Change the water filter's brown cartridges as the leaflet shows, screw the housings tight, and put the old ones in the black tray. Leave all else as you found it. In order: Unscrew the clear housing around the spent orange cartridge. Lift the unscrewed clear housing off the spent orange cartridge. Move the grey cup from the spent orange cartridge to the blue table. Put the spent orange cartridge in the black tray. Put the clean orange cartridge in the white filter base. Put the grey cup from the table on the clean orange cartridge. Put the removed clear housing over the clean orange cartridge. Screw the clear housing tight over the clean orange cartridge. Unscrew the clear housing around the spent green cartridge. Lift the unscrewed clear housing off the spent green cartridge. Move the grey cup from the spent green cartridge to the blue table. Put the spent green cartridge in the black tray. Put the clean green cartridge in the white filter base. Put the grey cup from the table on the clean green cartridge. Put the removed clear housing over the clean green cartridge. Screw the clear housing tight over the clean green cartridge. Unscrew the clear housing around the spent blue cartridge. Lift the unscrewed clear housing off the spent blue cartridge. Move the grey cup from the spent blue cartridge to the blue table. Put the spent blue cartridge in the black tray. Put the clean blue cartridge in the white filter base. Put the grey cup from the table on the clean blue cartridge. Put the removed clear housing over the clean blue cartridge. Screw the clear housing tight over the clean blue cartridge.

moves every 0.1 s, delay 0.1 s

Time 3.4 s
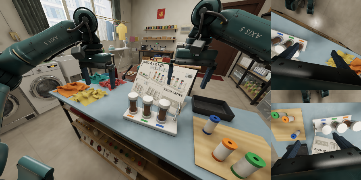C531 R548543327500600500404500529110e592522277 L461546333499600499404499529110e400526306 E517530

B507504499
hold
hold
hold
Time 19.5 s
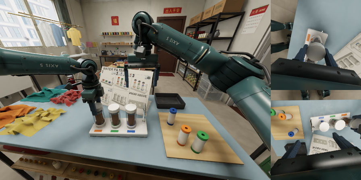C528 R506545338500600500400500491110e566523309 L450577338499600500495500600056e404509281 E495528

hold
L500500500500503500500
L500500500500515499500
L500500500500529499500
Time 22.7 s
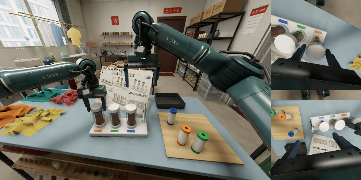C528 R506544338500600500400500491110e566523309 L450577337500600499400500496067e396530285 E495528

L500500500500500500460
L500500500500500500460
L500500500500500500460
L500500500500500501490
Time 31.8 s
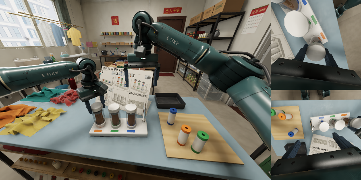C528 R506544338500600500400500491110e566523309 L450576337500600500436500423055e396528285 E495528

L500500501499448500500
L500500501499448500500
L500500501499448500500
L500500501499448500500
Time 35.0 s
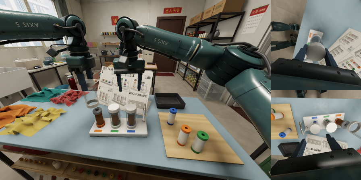C528 R491549336500600509401501488064e560517307 L445544338500600499496501600055e407500275 E495528

R454514492508498502500 L451491499
R454514492508498502500 L449494499500499501500
R455515493508497502500 L450496499
R455516494508497502500 L450496499
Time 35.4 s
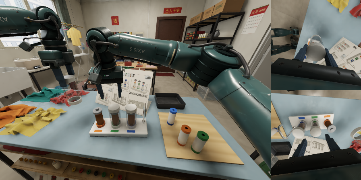C528 R470556332497598521401500484063e546516306 L424540337499600499495501600055e398502270 E495528

R459517497507498502500 L452497498
R464518500507498502500 L456497499
R476517504505498501500 L466498499
R488514506503499501500 L477499499
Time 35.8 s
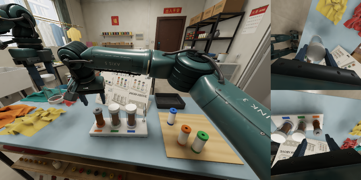C528 R453563331494595531402500481063e532519304 L404538336500600499495501600055e392505266 E495528

R495508505 L489499500
R499502501501500501500
hold
hold
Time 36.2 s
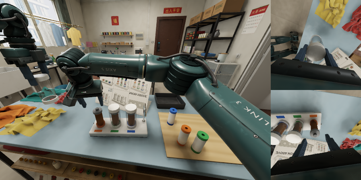C528 R451566333493594533402499480063e529521304 L400538336499600499495501600055e390506265 E495528

hold
hold
R500500500
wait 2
R500510505
R501520509500500499500
R500524511
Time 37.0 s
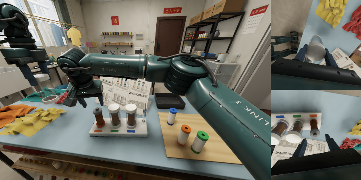C528 R451568334492594533402499480063e529522304 L400538336499600499495501600055e390506266 E495528

R499523510
R499518508501500500500
R500512505
R500506503
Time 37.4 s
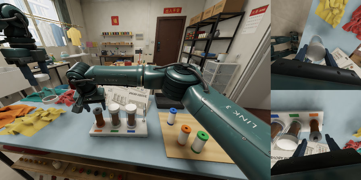C528 R451578338494594534402500480063e528527305 L400538336499600499495501600055e390506265 E495528

hold
hold
R500500500500500500460
R500500500500500500460
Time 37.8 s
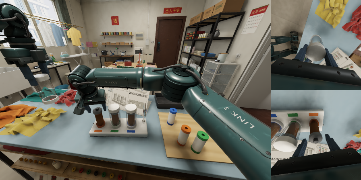C528 R451579339493594534402500480063e528528306 L400538336499600499495501600055e390506265 E495528

R500500500500500500460
R500500499500500500460
R500500499500500500490
R500500500500500500490
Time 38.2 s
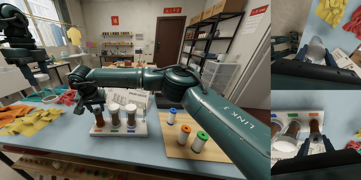C528 R451579339493594534402500480044e528528306 L400538336499600499495501600055e390506265 E495528

R500500500500500500490
R500500500
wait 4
R500493500
R501486497
R505486484
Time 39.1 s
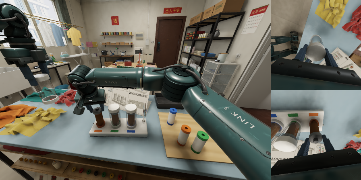C528 R451578339493594534402500480044e528527306 L400538336499600499495501600055e390506265 E495528

R510490470
R515495458
R518498453499500499500
R525500453
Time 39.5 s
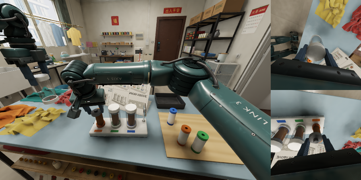C528 R455574327493594534402500480044e533522306 L400538336499600499495501600055e390506265 E495528

R532501457e526488501
R539503464e532489501
R544504473
R547510483
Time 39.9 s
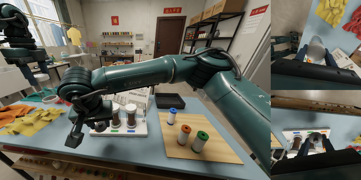C528 R468574309493594534402500480044e545517306 L400538336500600499495501600055e390506266 E495528

R548517491
R546524500
R543529507
R541534511
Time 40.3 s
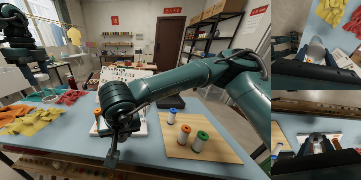C528 R489581304493594534402500480044e563519308 L400538336499600499495501600055e390506266 E495528

R536536511
R530537510
R523535508
R514530505
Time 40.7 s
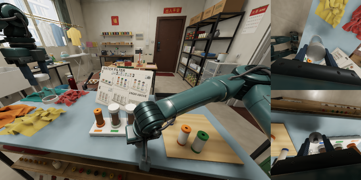C528 R505596309494594534402500480044e579529308 L400538336499600499495501600055e390506265 E495528

R506523502e502509501
R501516500e498506502
R500511500
R500507500
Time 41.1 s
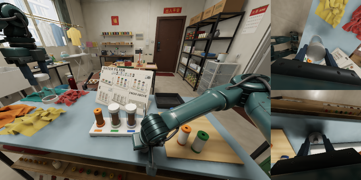C528 R509607310494594534402501480044e582535308 L400538336499600499495501600055e390506266 E495528

R500505500
hold
hold
hold
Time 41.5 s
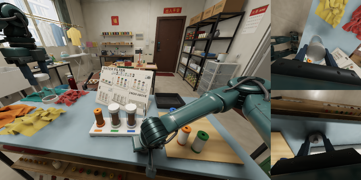C528 R509609310494594534402501480044e582536308 L400538336499600499495501600055e390506266 E495528

hold
R500501500500500500520
hold
hold
hold
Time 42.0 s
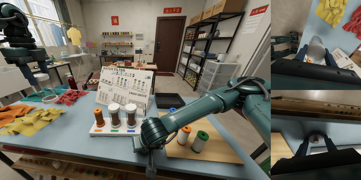C528 R509610310494594534402501480058e582537308 L400538336499600499495501600055e390506266 E495528

hold
hold
R499494500
R499483500
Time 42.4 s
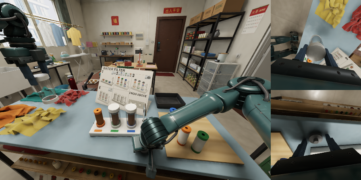C528 R509609310494594534402501480064e582537308 L400538336499600499495501600055e390506266 E495528

R495473499501501500500
R487466497503502501500
R476465495504502501500
R466468492504503500500
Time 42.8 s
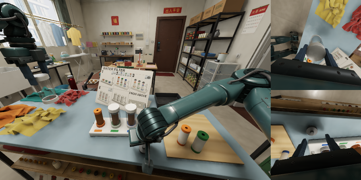C528 R504597309493593537402500482064e580530308 L400538336499600499495501600055e390506266 E495528

R459474490504503500500
R454478490504503501500e447481501
R453480495504503501500
R452479502505502501500
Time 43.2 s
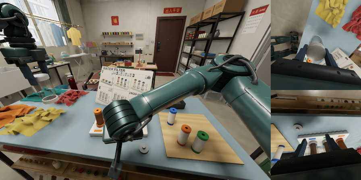C528 R486586305495590543401501486064e560522309 L400538336499600499495501600055e390506265 E495528

R455479512505502501500
R458479522504502501500
R464480530504503501500
R468481537505503501500
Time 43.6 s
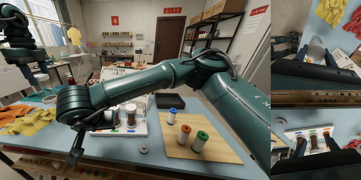C528 R465575314496587549400501491064e538518305 L400538336499600499495501600055e390506265 E495528

R470485541505502501500
R473489542505502500500
R480496536504502500500
R488504527503501501500
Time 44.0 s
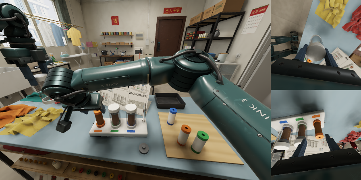C528 R454570329498584554400501495064e530518303 L400538336499600499495501600055e390506265 E495528

R495507517503500501500
hold
hold
R500500501500500500500
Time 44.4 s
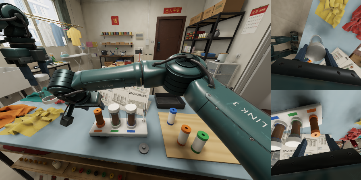C528 R451572335498583556400501495064e527521303 L400538336499600499495501600055e390506265 E495528

R500500501
hold
R500505502
R500513507
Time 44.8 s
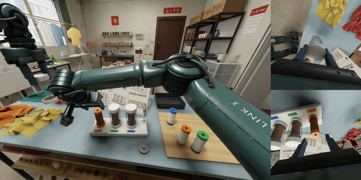C528 R451572335498583556400501495064e527521303 L400538336499600499495501600055e390506265 E495528

R500520510
R500522511
R500519509
R500514506
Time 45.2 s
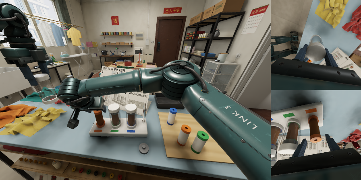C528 R451581339498583556400501496064e526525304 L400538336499600499495501600055e390506265 E495528

R500508503
R500503501
hold
R500500500500500500460
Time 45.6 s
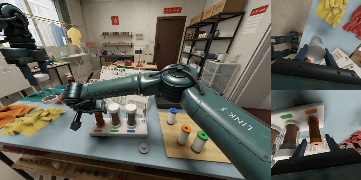C528 R451584340498583556400501495064e526527305 L400538336499600499495501600055e390506265 E495528

R500500500500500500460
R500500500500500500460
R500499500500500500460
R500499500500500500460
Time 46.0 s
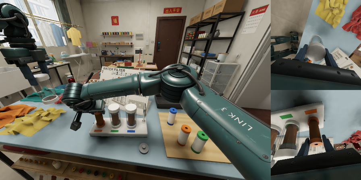C528 R451584340498583556400501495038e526527305 L400538336499600499495501600055e390506265 E495528

R500500500500500500490
R500500500500500500490
R500500500500500500490
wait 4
R500491500
R500480500
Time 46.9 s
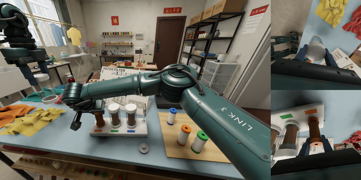C528 R451584340498583556400501495037e526527305 L400538336499600499495501600055e390506265 E495528

R501467501
R501458500500501500500
R501452500501502500500
R503451501501502500500
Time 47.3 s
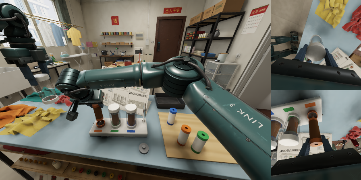C528 R451571340498583556400501496037e527521303 L400538336499600499495501600055e390506265 E495528

R510456504500502500500
R518463508
R528473513500501500500 L501499500
R536482516500502500500
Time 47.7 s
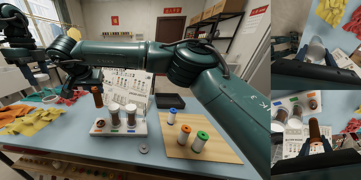C528 R456551342500583556400500499037e530513300 L400538336499600499495501600055e390506265 E495528

R544490519500502500500
R548497520500502500500
R550500520500502500500
R550500520500502500500
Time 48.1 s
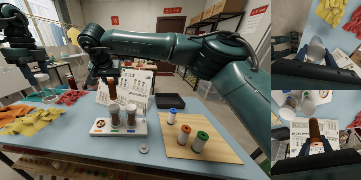C528 R474546350501583556400500501037e546511303 L400538336499600499495501600055e390506265 E495528

R549500520500502499500
R549500521500502499500
R549500522500502500500
R548500523500502500500
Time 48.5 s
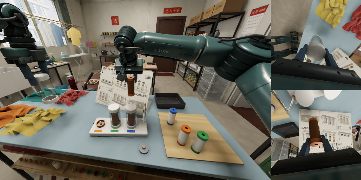C528 R496546359503582556400501504037e565513304 L400538336499600499495501600055e390506265 E495528

R547499525500502500500
R546499527500502500500
R545500530500502500500
R543500532500502500500
